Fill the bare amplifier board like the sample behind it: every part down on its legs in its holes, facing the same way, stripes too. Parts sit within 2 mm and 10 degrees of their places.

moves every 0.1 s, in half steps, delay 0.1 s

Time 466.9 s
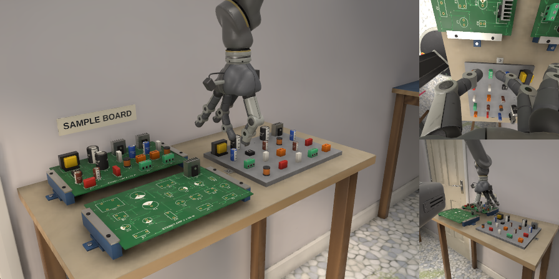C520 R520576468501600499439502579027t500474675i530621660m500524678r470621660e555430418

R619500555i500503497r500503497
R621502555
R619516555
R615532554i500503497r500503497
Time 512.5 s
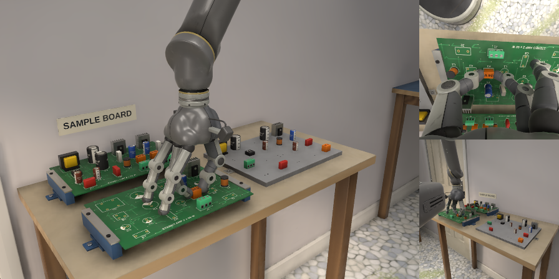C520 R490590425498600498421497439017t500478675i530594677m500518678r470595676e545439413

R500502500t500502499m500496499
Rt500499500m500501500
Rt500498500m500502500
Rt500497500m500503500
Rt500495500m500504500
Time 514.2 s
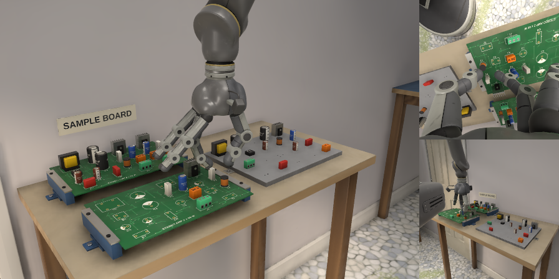C520 R506579437497600500403497477024t500475675i530623659m500522678r470624657e557428414

R596500582500576498500
R596502582501576496500
R596510582499578496500
R592522579499574498500
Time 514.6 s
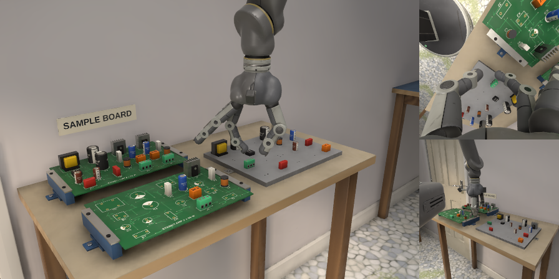C520 R527579456499600500407499537025t500475676i530625656m500523678r470624657e563425419

R581542568500562498500
R561556553500550498500
R532546528500528498500
R510526509
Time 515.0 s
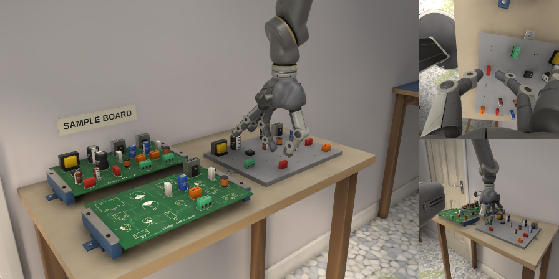C520 R545587471500600499436500577025t500475676i530625656m500523678r470624657e563430431

R502510500502500500500
hold
hold
hold
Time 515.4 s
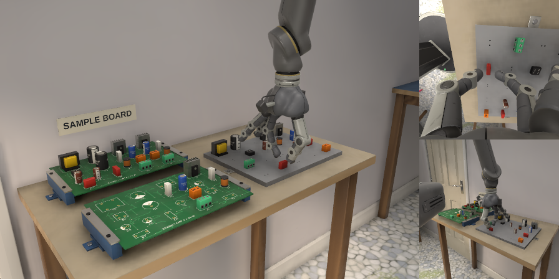C520 R546591472500600500439500579025t500475676i530625656m500523678r470624657e562432434

R500514498t500506500m500495500
R500526500
R500524502t500506499
R498514500t500506500m500495500
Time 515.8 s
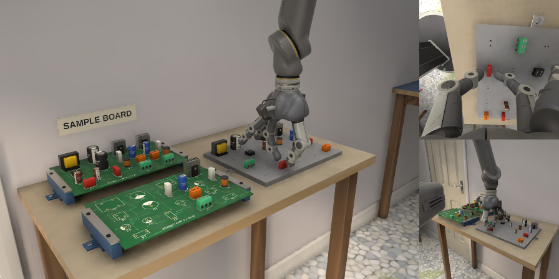C520 R546594472500600500439500579019t500478676i530625657m500520678r470624657e561434436

Rt500506500m500495500
Rt500505500m500495500
Rt500506500m500495500
Rt500502499i500499501m500496499
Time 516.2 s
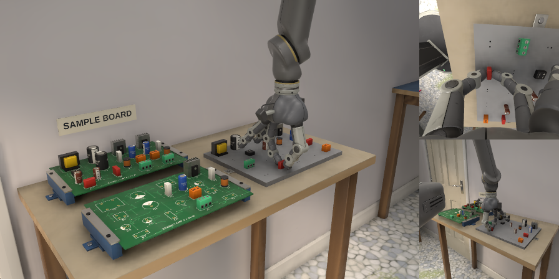C520 R546596472500600500439500579009t500483676i530625657m500515678r470624657e561435437

Rt500505497i500495504m500492496r500496504
Rt500508496i500493506m500487494r500493506
Ri500493506m500487494r500493506
R500490500t500509497i500492506m500487495r500492506
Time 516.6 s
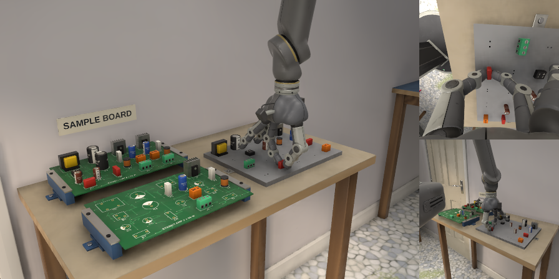C520 R546596472500600500439500579007t500484676i530621660m500514678r470622659e561435437

R497474495500498500500i500492506r500492506e502484476
R484446482500488500500i500492506r500492506
R465424465500476500500i500492505r500492505
R441422443500462500500i500492505r500492505
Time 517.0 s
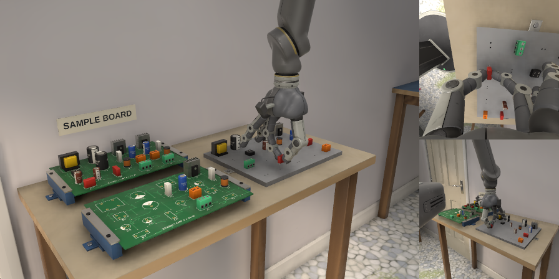C520 R545589471500600500436500577006t500485676i530612667m500514678r470612667e562431432

R423436424500450498500i500492505r500492505
R415462416500444498500i500492505r500492505
R413486416499442498500i500493504r500493504
R412498418498442500500
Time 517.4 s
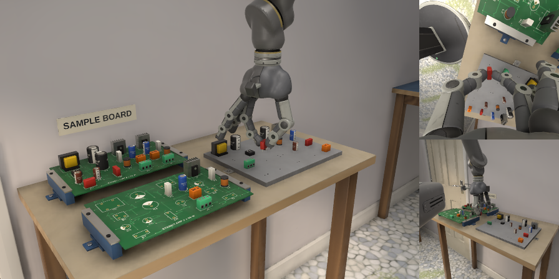C520 R529576455500600501413499549006t500485676i530603673m500514678r470603673e564423415

R413502416500442500500
R413500414500442500500
R413500416500442502500i500498501r500499500
R412500418498444501500
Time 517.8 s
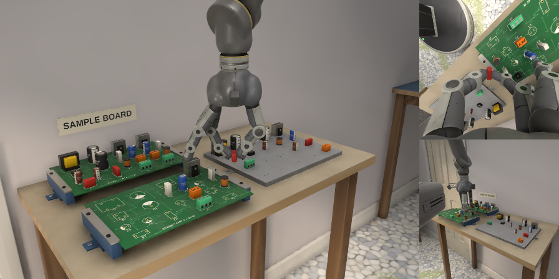C520 R510575436501600501400501506006t500485676i530599675m500514678r470599675e558425408

R412504418498444500500
R415514416500442500500r500497501
R418528419500444502500
R433542435500456502500
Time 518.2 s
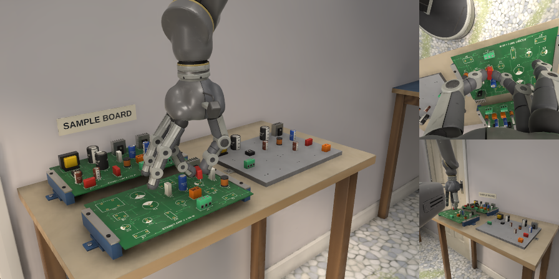C520 R490577418501600500408501462006t500485676i530597676m500514678r470597675e550431403

R451550454500468502500
R473540473500482502500e471532491
R492522492e487516495
R500508502e496504499
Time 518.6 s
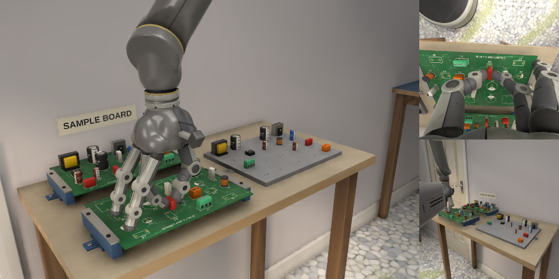C520 R479586406501600500421501439006t500485676i530597676m500514678r470595676e541441400

Re500500502
hold
hold
R503500503494502507500
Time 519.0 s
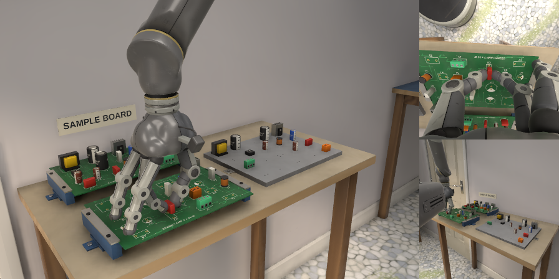C520 R478588407500600500421500439006t500485676i530597676m500514678r470595676e540442400

R507500506491502512500
R507500506494502509500
hold
R498500500
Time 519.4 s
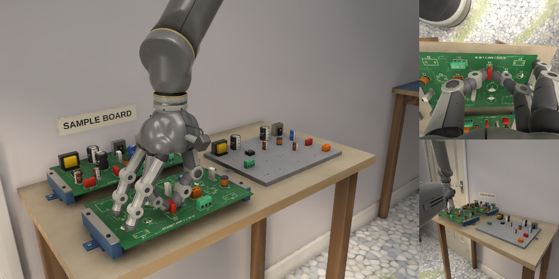C520 R479588407494600496420493440006t500485676i530597676m500514678r470595676e542440404

hold
hold
R500502500
R500504498
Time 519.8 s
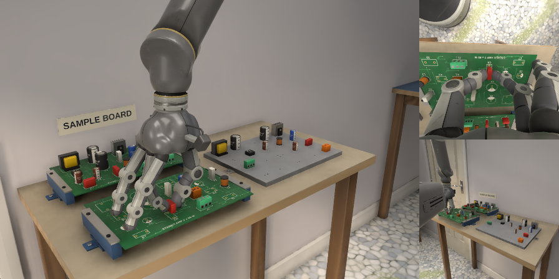C520 R479588407494600496420493440006t500485676i530597676m500514678r470595676e542440404

R500506500
R500506500
R500506500
R500506500
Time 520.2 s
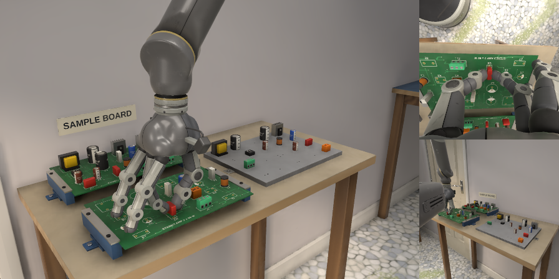C520 R479589407494600496420493440006t500485676i530597676m500514678r470595676e542440404

hold
R502502500
hold
hold
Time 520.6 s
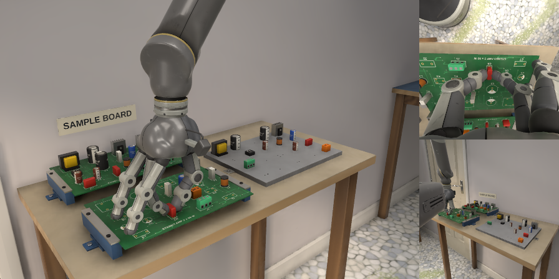C520 R479590407494600496420493440006t500485676i530597676m500514678r470595676e541441404

Rt500506498m500490496
R500502500t500502499m500496499
Rt500499500m500501500
Rt500498500m500502500
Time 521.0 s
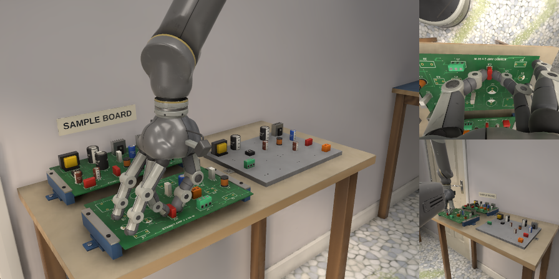C520 R479590407494600496420493440007t500485676i530597676m500515678r470595676e541441404

Rt500497500m500503500
Rt500496500m500504500
Rt500489500i500513492m500510500r500514492
Ri500520487m500508500r500517491
Rt500491500i500520487r500517490
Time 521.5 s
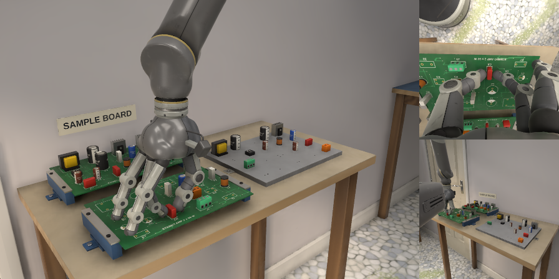C520 R479590407494600496420493440017t500480676i530599675m500520678r470597675e541441404

Rt500494500i500515489r500515490
R500498500t500496500i500510492r500513490
R500488500t500497500r500511492
R505474505t500499500i500504497
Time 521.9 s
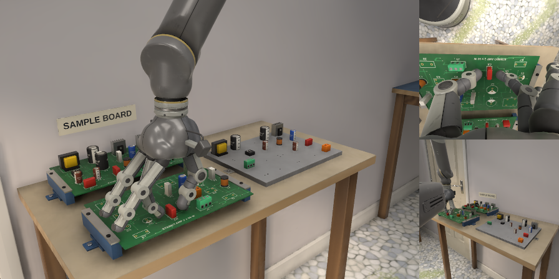C520 R479590407494600496420493440031t500471676i530620660m500525678r470618662e541441404

R520460519500508500500t500501500i500502498
R539454536500518500500t500502500i500501499
R563468556500528500500r500502498
R583488575500534498500
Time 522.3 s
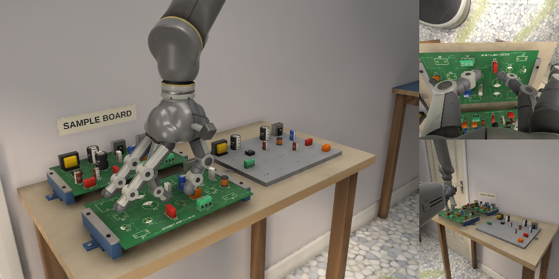C520 R484582411494600497416493446031t500471676i530624657m500526678r470623659e547434405

R591498583499538496500
R591500583501540496500r500503497
R591500583500540498500
R592500581500540498500
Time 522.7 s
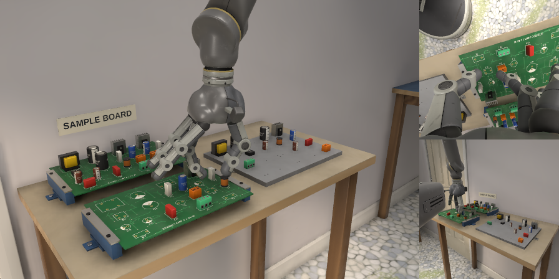C520 R503580429494600498404494472030t500472676i530624657m500526678r470622659e556428412

R593500584501540496500
R593500584501540496500
R591500583500538498500
R592500581499540498500
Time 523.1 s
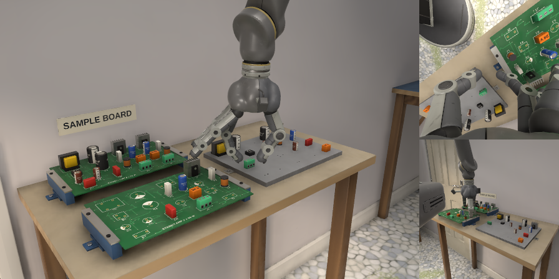C520 R524580448495600500400495503030t500472676i530624657m500526678r470622659e565424420

R591500583499540496500e527498533
R591500583501538496500e525500533
R591500583500540498500e528502537
R593500584500540498500e530504540
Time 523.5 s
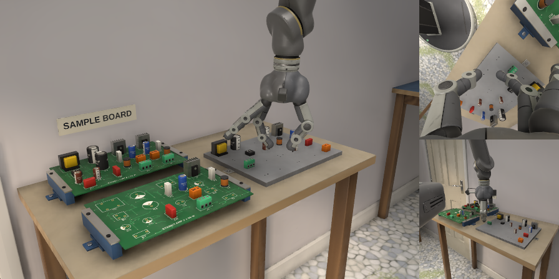C520 R545580466497600501406497533030t500472676i530624657m500526678r470622659e572423429

R591500583499538498500
R590502583499540498500
R592510581501540496500
R590522581501538496500
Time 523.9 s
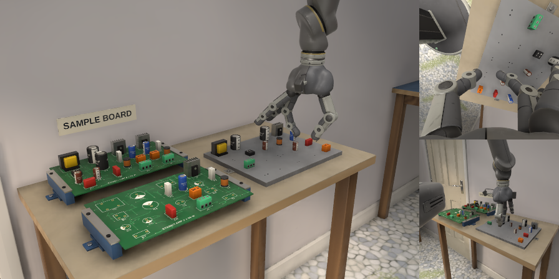C520 R565581485498600500420499561030t500472676i530624657m500526678r470622659e579425439

R573538566500532498500
R554548550500522500500
R529538525500512500500
R508522508
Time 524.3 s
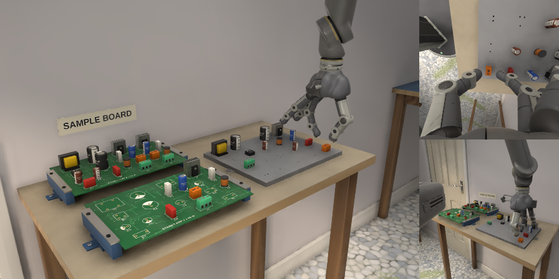C520 R582588499500600500438500578030t500472676i530624657m500526678r470622659e583432452

R500508500
hold
hold
hold
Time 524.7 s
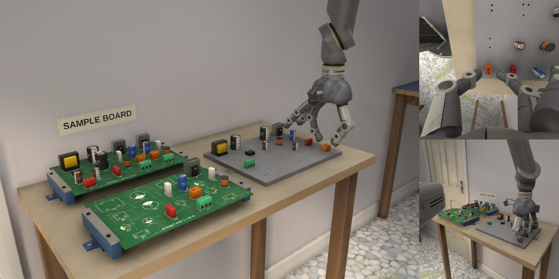C520 R583591500500600500439500579030t500472676i530624657m500526678r470622659e584434455

R500514500t500505500m500494500r500502498
R500526500
R500522500t500505500
R500512500t500505500m500494500r500503497
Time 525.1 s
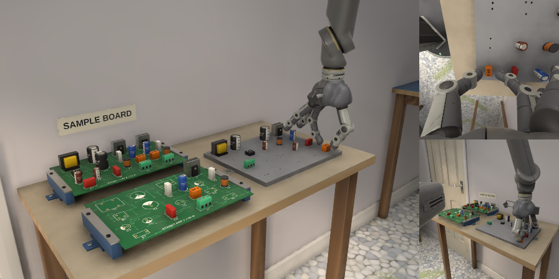C520 R583594501500600500439500579024t500475676i530624657m500522678r470622660e583436457

R500506498t500505500m500494500
Rt500505500m500494500
Rt500505500m500494500
Rt500502499i500500501m500495498
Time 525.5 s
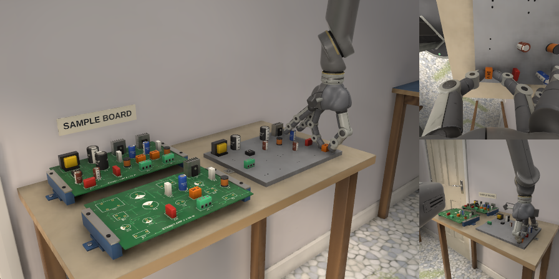C520 R583596500500600500439500579013t500480676i530624657m500516679r470621661e583438458

Rt500505498i500495504m500491496r500501499
R500500500t500508496i500493506m500486493r500496503
R500498500i500490509r500493506
R500488500t500509496i500493506m500486494r500493506
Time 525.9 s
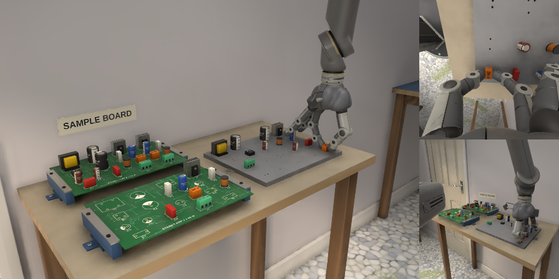C520 R583596500500600500439500579011t500481676i530616664m500515678r470617664e583438458

R497472497500498500500t500509497i500495504r500495504
R486444489500486500500i500495503r500495503
R471422477500470500500
R452422460500450498500i500498502r500498501
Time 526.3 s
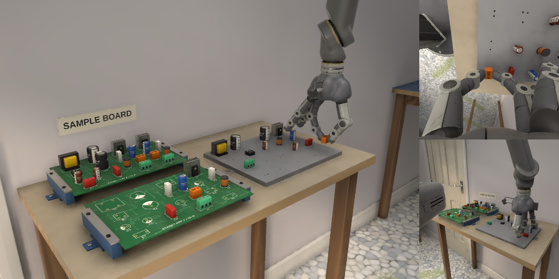C520 R581587499499600500433500574011t500481675i530609669m500515678r470609670e584433453

R440438449500434498500i500494503r500495503
R433466445498428500500i500493504r500494504
R431490445498428500500
R431500445498428500500i500494503m500486495
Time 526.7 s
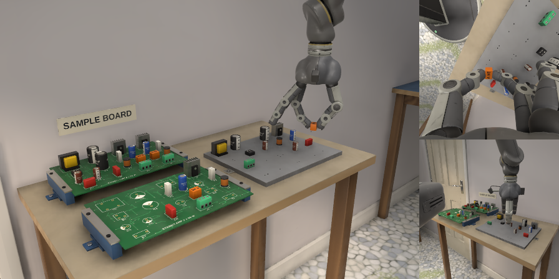C520 R568576488500600500405500532011t500481676i530603672m500515678r470604672e584422439

R431500443500426500500
R431500443500426500500i500496502r500501499
R431500443500428500500i500496502
R431500445500428500500
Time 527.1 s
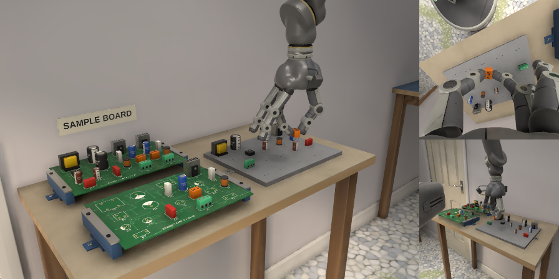C520 R552576475500600500403501476011t500481676i530599675m500515678r470602673e581421435

R431500443498428501500i500497501r500498501
R433500443498428501500
R433500445500428500500
R431500443500428500500
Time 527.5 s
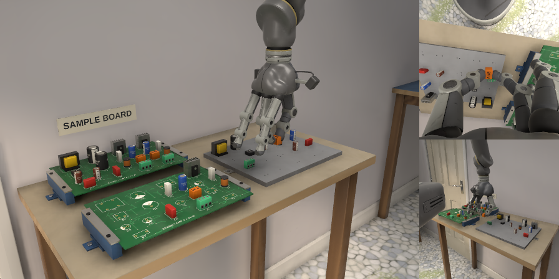C520 R537576462500600500432500427011t500481676i530595676m500515678r470602674e578422432

R431500443500428502500r500498501e474508488
R433500445500428502500
R433500443500428500500
R431498443500428500500
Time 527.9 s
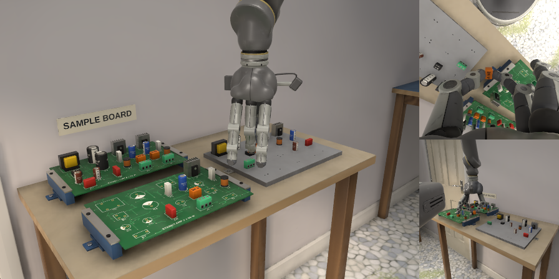C520 R522576450500600500482500402011t500481676i530595676m500515678r470600674e572423429

R433502443498430501500
R433514445498428501500
R434526448500430502500
R445542456500444502500
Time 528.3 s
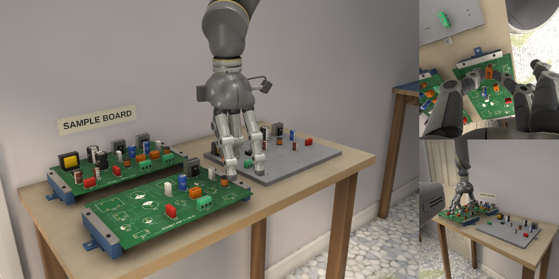C520 R506578437500600500538500407011t500481676i530595676m500515678r470600675e565428430

R461552466500458500500
R479540483500476500500
R493522494
R500508500501500502500
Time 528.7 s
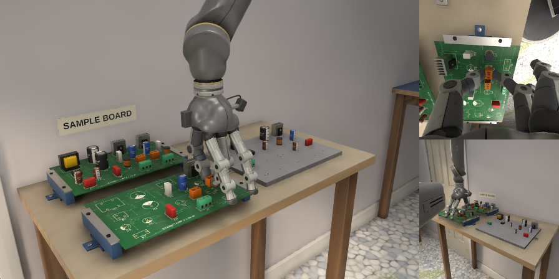C520 R499587431501600500561499421011t500481676i530595676m500515678r470600675e555436431

hold
R500500500500500500500
hold
hold
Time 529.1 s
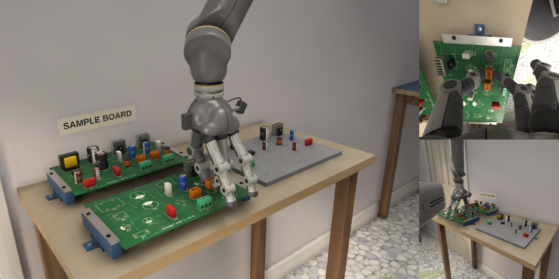C520 R499588431500600500561500421011t500481676i530595676m500515678r470600675e555437431

hold
R500500500497502497500
R498502501495502495500
hold
R498502500
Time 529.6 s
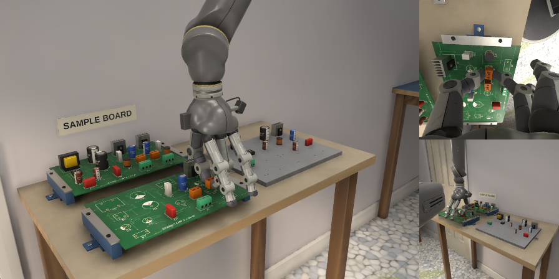C520 R499588431502600498560497420011t500481676i530595676m500515678r470600675e554438433

R500504498
R500508500
R500508502
R500506500
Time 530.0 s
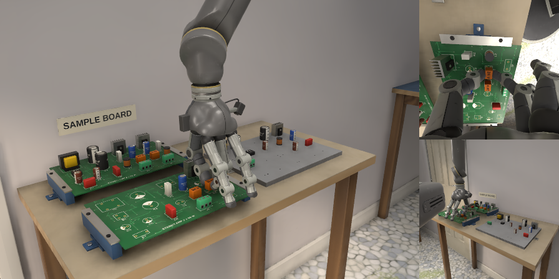C520 R499589431503600498560497420011t500481676i530595676m500515678r470600675e554439433

hold
R500502500
hold
hold
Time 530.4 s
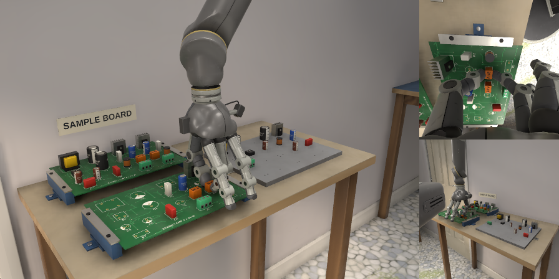C520 R499590431503600498560497420011t500481676i530595676m500515678r470600675e553440433

Rt500506498m500489496r500499500
R500500500t500502500m500496499
Rt500499500m500501500r500501500
Rt500498500m500502500r500501500
Rt500497500m500503500
